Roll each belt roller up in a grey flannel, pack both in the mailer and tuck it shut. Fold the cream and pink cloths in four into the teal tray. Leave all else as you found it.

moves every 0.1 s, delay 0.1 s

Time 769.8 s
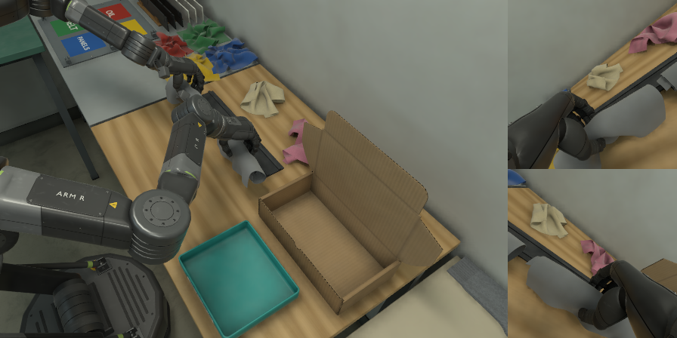C549 R490688431508600505584491554035t517518625i521569626m504567626r487566621l472562609e460636336 L452688490507600505417509445033t516480625i521431626m504432626r487435622l472438609e358618505

hold
hold
hold
hold
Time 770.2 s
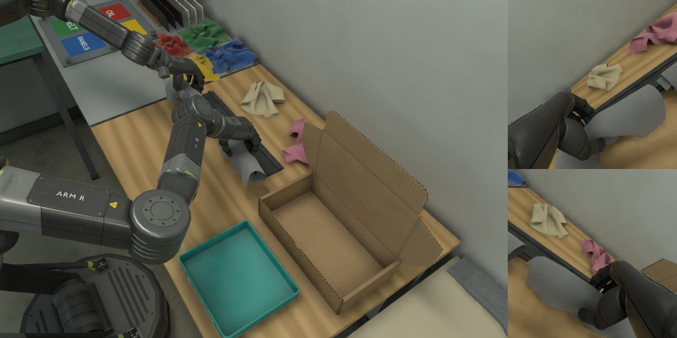C549 R490688431508600505584491554035t517518625i521569626m504567626r487566621l472562609e460636336 L452688490507600505417509445033t516480625i521431626m504432626r487435622l472438609e358618505

hold
hold
hold
hold
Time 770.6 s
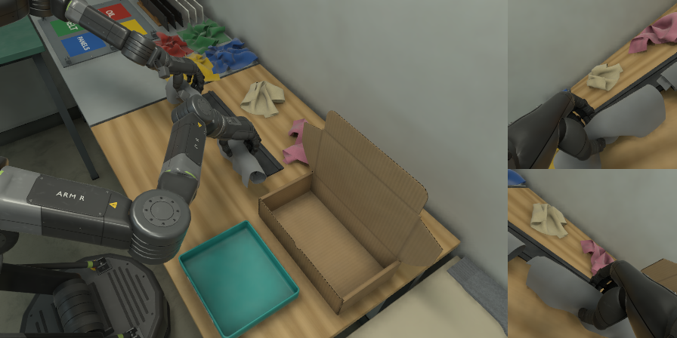C549 R490688431508600505584491554035t517518625i521569626m504567626r487566621l472562609e460636336 L452688490507600505417509445033t516480625i521431626m504432626r487435622l472438609e358618505

hold
hold
hold
hold
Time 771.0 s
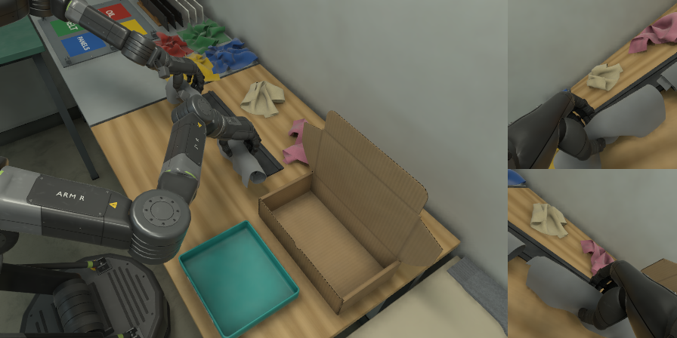C549 R490688431508600505584491554035t517518625i521569626m504567626r487566621l472562609e460636336 L452688490507600505417509445033t516480625i521431626m504432626r487435622l472438609e358618505

hold
hold
hold
hold
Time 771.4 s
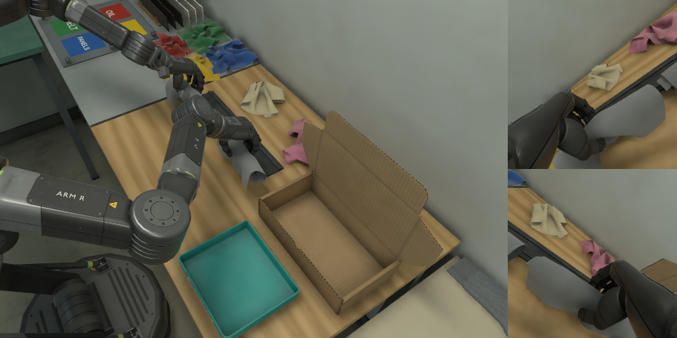C549 R490688431508600505584491554035t517518625i521569626m504567626r487566621l472562609e460636336 L452688490507600505417509445033t516480625i521431626m504432626r487435622l472438609e358618505

hold
hold
hold
hold
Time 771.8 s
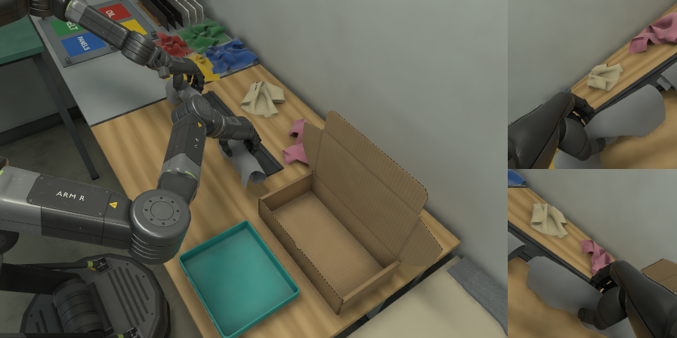C549 R490688431508600505584491554035t517518625i521569626m504567626r487566621l472562609e460636336 L452688490507600505417509445033t516480625i521431626m504432626r487435622l472438609e358618505

hold
hold
hold
hold
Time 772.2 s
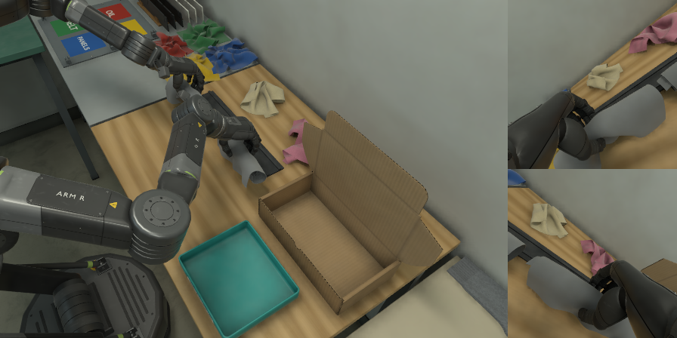C549 R490688431508600505584491554035t517518625i521569626m504567626r487566621l472562609e460636336 L452688490507600505417509445033t516480625i521431626m504432626r487435622l472438609e358618505

hold
hold
hold
hold
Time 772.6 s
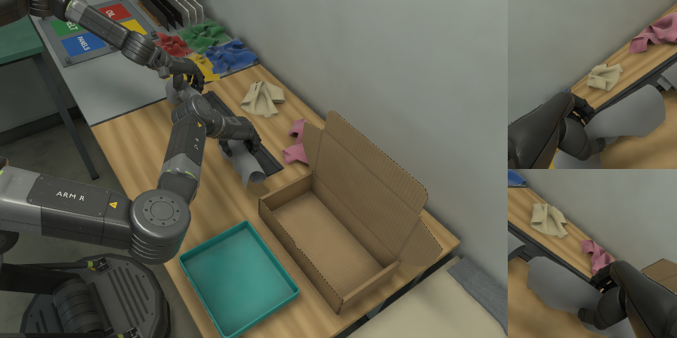C549 R490688431508600505584491554035t517518625i521569626m504567626r487566621l472562609e460636336 L452688490507600505417509445033t516480625i521431626m504432626r487435622l472438609e358618505

hold
hold
hold
hold
